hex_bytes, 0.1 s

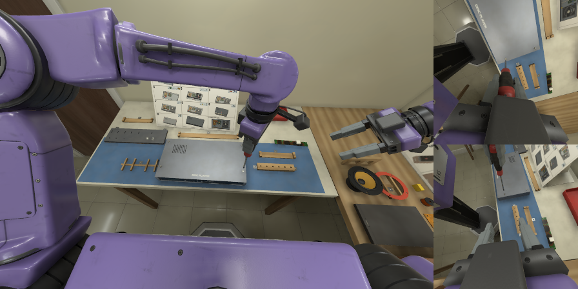R 343 332 227, -70 71 5, 7 0 100, 55. L 101 354 244, 3 100 0, 57 -2 82, 30. Base. Head 2 55. Camera 590, 0 82 57, 100 0 0

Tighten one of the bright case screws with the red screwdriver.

8008008008008008006947FE803814800800800C77800800800800800
